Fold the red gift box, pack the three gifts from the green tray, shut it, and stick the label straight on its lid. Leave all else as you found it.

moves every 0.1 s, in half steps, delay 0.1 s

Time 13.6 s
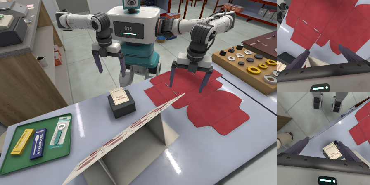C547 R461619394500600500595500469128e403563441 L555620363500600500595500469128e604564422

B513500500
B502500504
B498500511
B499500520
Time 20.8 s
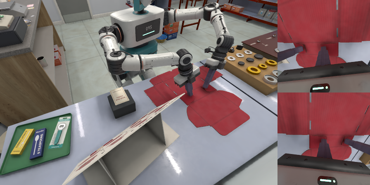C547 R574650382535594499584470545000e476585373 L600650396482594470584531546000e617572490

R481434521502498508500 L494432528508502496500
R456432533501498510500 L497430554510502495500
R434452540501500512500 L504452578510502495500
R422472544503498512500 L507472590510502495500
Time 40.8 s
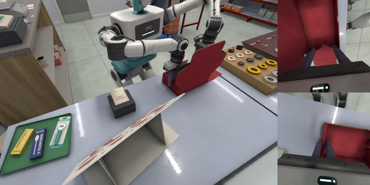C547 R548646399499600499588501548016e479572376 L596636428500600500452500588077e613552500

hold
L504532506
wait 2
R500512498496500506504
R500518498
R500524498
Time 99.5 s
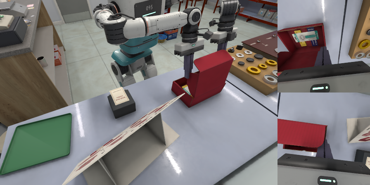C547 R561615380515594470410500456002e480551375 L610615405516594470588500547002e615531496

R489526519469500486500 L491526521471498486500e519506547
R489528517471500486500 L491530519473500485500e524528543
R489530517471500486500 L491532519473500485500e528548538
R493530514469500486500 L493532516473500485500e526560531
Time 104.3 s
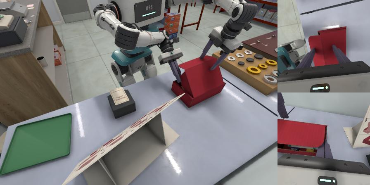C547 R557628387535563431410501455002e489560379 L592611404488597522544525414077e596543463

R498500498
hold
R500500500
R500500500
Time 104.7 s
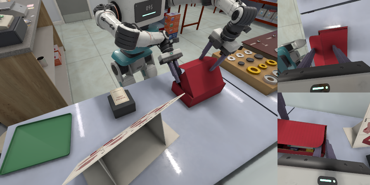C547 R557628387535563430410501455015e489560378 L592612404488596524544527414077e595544463

R498500498
R494500496
hold
R496498504e502494500
R486494529e519474511
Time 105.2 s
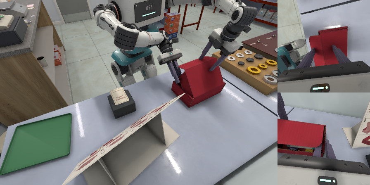C547 R556628386535562430410501455015e488560378 L592612404488596524544527414077e595544463

R471494548e533458520 L502502498498500500500
R461506526e515468509 L502508498492500496500
R462520496e492486494 L504512496486500493483
R475530491e494508496 L504518494488500493500
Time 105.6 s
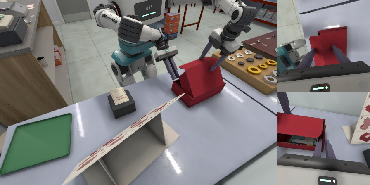C547 R550628392536562430411501455015e492554381 L592613404489597521544524414077e597543464

R492528496 L504518492488500495500
R500516498 L502518496484500493500
L500518500481500491500e528480536
L502520498479500489497
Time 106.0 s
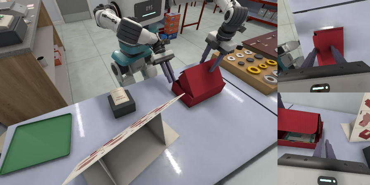C547 R547632391536562430411501455015e492555380 L593616402495599510545511412061e602542470

L504520496477500487500
R500508498502500502500 L502520500479500489500
L500520504481500491500
L498522504481500491500
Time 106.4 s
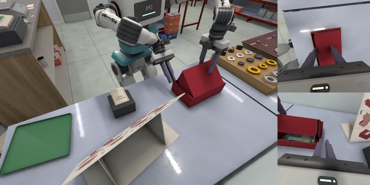C547 R547633391536562430411502455015e492555380 L592620403504600494546493411059e608538478

L498524504479500491500
L498524504479500491500
L498524504481500489500e507490520
L500526504481500489500e505490516
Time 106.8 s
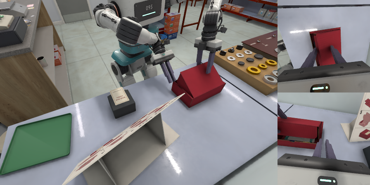C547 R547633391536562430411502455015e491555380 L592625405512597477544474414059e612536486

L498526504486500493521e505498510
L495524512504500502500e502506498
R498502496502502502500 L491522521523500511500e497512486
R483482489512504503500 L491520519531500516500e493518476
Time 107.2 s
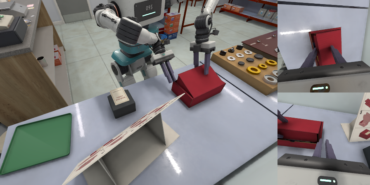C547 R547633391536562430411502455015e491555380 L591629406516594470543466416060e612535487

R465458482524506503525 L495518512529500514500
R453456479532508502500 L496516506525500511500
R447470479534510502500 L498516504521500511500
R443482479536512500500 L498516502515500509500
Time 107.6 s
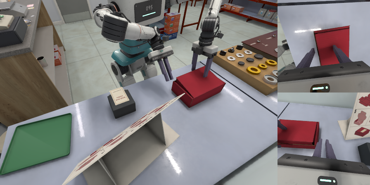C547 R540626388532573440409507460015e476548374 L590632409506599489546487412080e611539482

R439488477536512500500e369488489 L498518502510500505500
R435492478536510498500 L498516502
R433494478536510496500 L502508498504500502460
R428496474536512496500 L509480489502500500460
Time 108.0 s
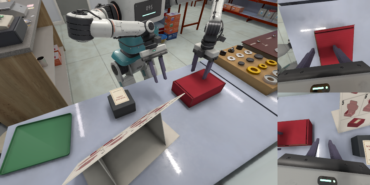C547 R527623383529587460406517471040e446546371 L589635409502600496546495411080e610542479

R426496474536512494500 L523454477500500500460
R423496478533514488500 L536452458500500502460
R419496482531514484500 L547468445502500500467e476506467
R417500485529512482500 L553478441e470514458
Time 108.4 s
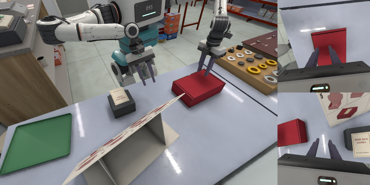C547 R508621378533593484406531488040e408556384 L596627402501600497546496411034e607542475

R417500489527512478500 L551480443e468516460
R422502496523514475500 L532488466
R424504500521514473500
R428504504518512471500e438548618 L502500498498500500500
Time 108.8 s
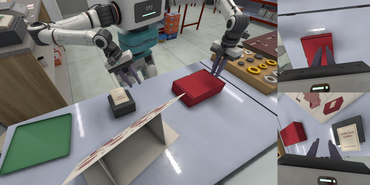C547 R491621376549587498413549505040e386566409 L604624393501600498546497411017e602545469

R434504504516512469500e454548615
R438504505514512469500e470544608 L500500500
R444506505512512471500
R466504504507506482500
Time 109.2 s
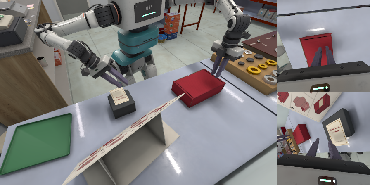C547 R478622377566575502426565518040e379574428 L604624393501600497546497411017e603545469

hold
hold
R500500500500500502500
R496500500502502500500
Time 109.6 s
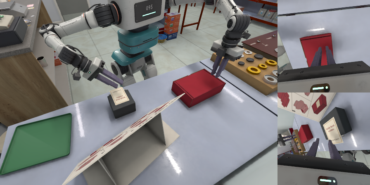C547 R474622377572569502432570522040e378576435 L604624393501600497546497411017e603545469

R476502503505506488500
R456504504509510473500
R448504505510512467500e506544572
R448504507510512467500e507530560
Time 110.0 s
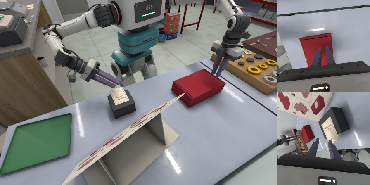C547 R467623378581559501443577529040e379582446 L604624393501600497546497411017e603545469

R448506507510510467500e502506544
R448510507512512467500e500494528
R456524504512514467500e501498516
R468534504510512471500e500500506
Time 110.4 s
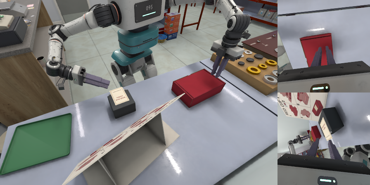C547 R457624379592539498465585539040e379583453 L604624393501600497546497411017e603545469

R502528500505508484500e497494490
R536520498e495486478
R548514497e494484472
R542512498500500502460e497492478
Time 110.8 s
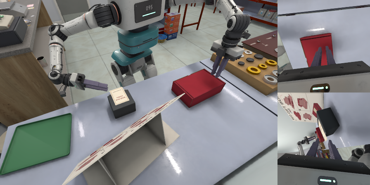C547 R458630379596526493480587545040e378581450 L604624393501600497546497411017e603545469

R524506499e499498490
R510498499500500500500
hold
hold
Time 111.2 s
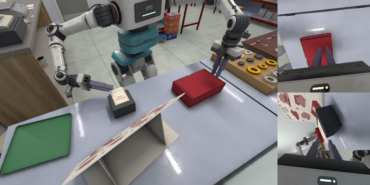C547 R463631379596526493479587545028e378581448 L604624393501600497546497411017e603545469

hold
hold
hold
hold
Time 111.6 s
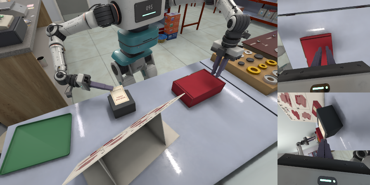C547 R463631379596526493480587545000e378581448 L604624393501600497546497411017e603545469

Re496486492
Re491464480
Re490454470
Re492452468
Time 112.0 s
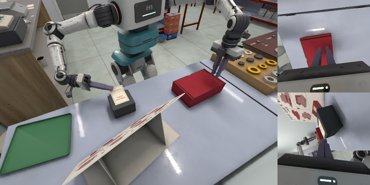C547 R463631379596526493480587545000e377578447 L604624393501600497546497411017e603545469

Re494450466
Re498454462
Re500458464
Re502458462
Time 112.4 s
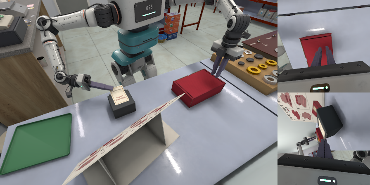C547 R463631379596525493480587545000e376566438 L604624393501600497546497411017e603545469

Re504460462
Re506462464 Le500500500
Re508462463
Re510466463
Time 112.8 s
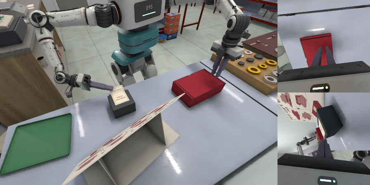C547 R463631379596525493480587545000e377560432 L604624393501600497546497411017e603545469

Re512468461
Re512472465
Re512472469
Re514476467
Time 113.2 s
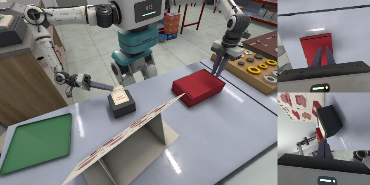C547 R463631379596526493480587545000e379553425 L604624393501600497546497411017e603545469

Re514478469
R498500502e513480475
R498488502e506482494
R498472502
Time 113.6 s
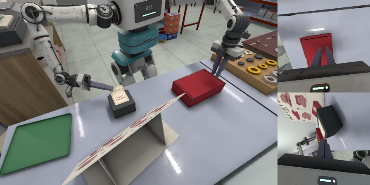C547 R463630379596526493480587545000e382548419 L604624393501600497546497411017e603545469

R498462502
R506452502
R524428503
R548420507
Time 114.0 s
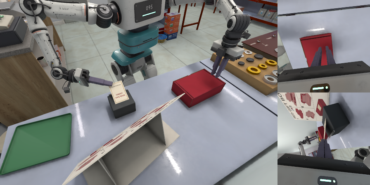C547 R465618379596527493479587545000e381540425 L604624393501600497546497411017e603545469

R583450513
R611486516
R621500517500498498500
R621502517
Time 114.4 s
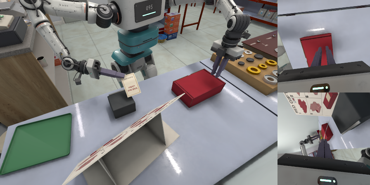C547 R484612382596527494479587545000e382540425 L604624393501600497546497411017e603545469

R623502517500498500500
R617504517
R601504514
R587502511
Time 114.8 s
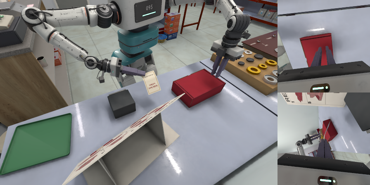C547 R510612386596526496478587545000e385552412 L604624393501600497546497411017e603545469

R577502510
R561502509
R544502508500498500500
R538502506
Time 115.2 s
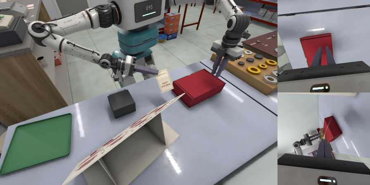C547 R525612389596526496478587545000e392562400 L604624393501600497546497411017e603545469

R536502504
R538502504
R540500504
R558500507
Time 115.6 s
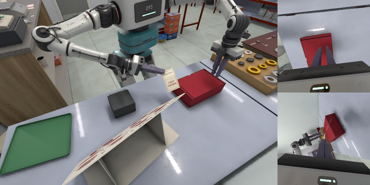C547 R534613390596526497478587545000e399565392 L604624393501600497546497411017e603545469

R579504510e588496431
R591506511500498500500e614490430
R605504514e631488435
R615506518
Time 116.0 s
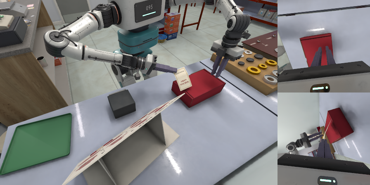C547 R555613393597526498478587545000e425564375 L604624393501600497546497411017e603545469

R613514516498500502500
R595518513
R553510509500500500500
hold
